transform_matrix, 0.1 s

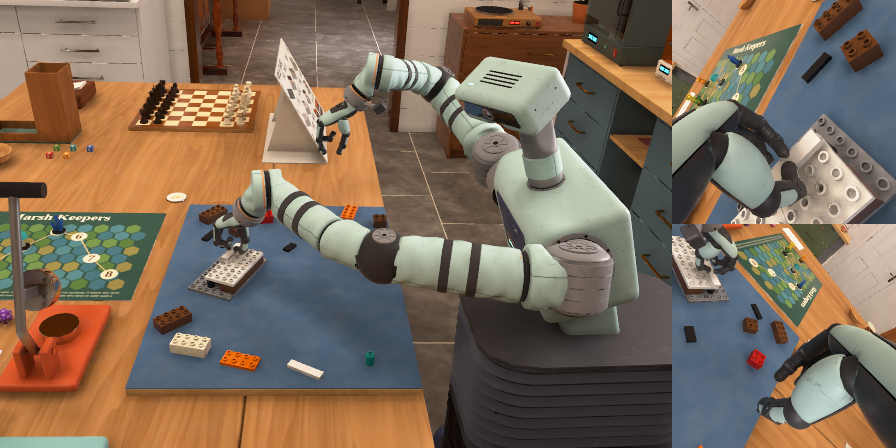R 506 -290 210, 0 0 -100, 100 0 0, 11, tips 13 23 104, 13 56 105, 5 37 63. L 718 -99 55, 0 0 -100, -90 45 0, 1, tips 15 -29 89, 16 -48 91, 5 -37 62. Base. Camera 567 1036 775, -5 -87 -50, -100 4 3
right matrix: -0.001 1.000 -0.003 0.506 1.000 0.001 0.000 -0.290 0.000 -0.003 -1.000 0.210; gripper: 0.011; thumb: 0.013 0.023 0.104; index: 0.013 0.056 0.105; middle: 0.005 0.037 0.063
left matrix: -0.445 -0.895 0.000 0.718 -0.895 0.445 0.001 -0.099 -0.001 0.001 -1.000 0.055; gripper: 0.001; thumb: 0.015 -0.029 0.089; index: 0.016 -0.048 0.091; middle: 0.005 -0.037 0.062
base: 0.000 0.000 0.000

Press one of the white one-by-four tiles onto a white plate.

right matrix: -0.001 1.000 -0.004 0.507 1.000 0.001 0.000 -0.290 0.000 -0.004 -1.000 0.209; gripper: 0.012
left matrix: -0.445 -0.895 -0.003 0.718 -0.895 0.445 0.003 -0.099 -0.001 0.004 -1.000 0.046; gripper: 0.000; thumb: 0.016 -0.036 0.086; index: 0.017 -0.040 0.087; middle: 0.005 -0.037 0.060
